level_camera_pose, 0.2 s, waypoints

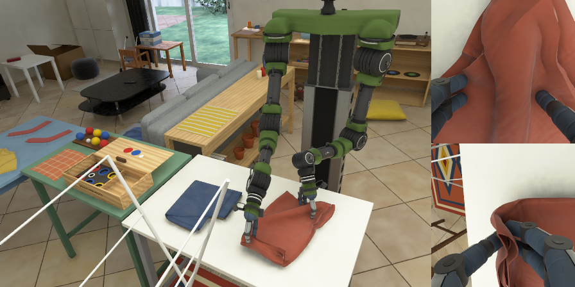R 38 1003 897, -18 88 -43, 34 47 82, 0, tips 0 -5 145, 12 10 148, -12 11 148. L 319 1052 1097, 0 100 0, 19 0 -98, 77, tips 0 46 146, 12 -48 147, -12 -48 147. Base. Camera 1852, -5 52 85, 100 9 0
R510751474482588457534547582000t500500500i500500500m500500500 L580763524500600500519500402077t500500500i500500500m500500500 B500500500

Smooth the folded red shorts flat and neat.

Rt500531480i500473485m500474486 L580763524500600500519500402073t500499500i500503500m500503500
